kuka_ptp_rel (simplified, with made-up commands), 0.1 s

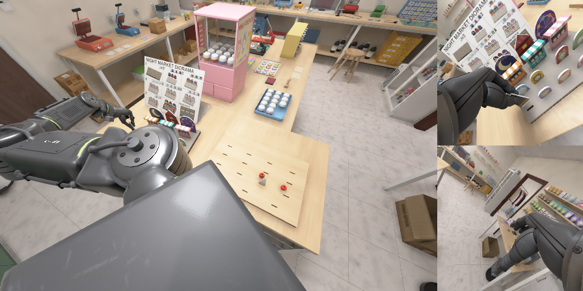R joints 11 103 15 123 78 -57 44, 478 -349 1313, 39 0 -92, 92 0 39, 81, tips 13 -10 103, 18 89 104, 3 90 105, -11 90 102, -24 88 86. L joints 98 142 -112 73 118 -47 -51, 6 721 957, -3 -4 -100, -85 -53 5, 0, tips 14 -31 105, 20 -45 106, 6 -43 106, -8 -35 50, -18 -34 45. Torso joints 812. Base. Head 57 54. Camera 90 62 1474, 32 50 -80, 84 -55 0

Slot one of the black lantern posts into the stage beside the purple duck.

L: PTP_REL {A1 1.34, A2 -0.14, A3 -1.37, A4 -0.88, A5 -0.43, A6 1.12, A7 0.29}
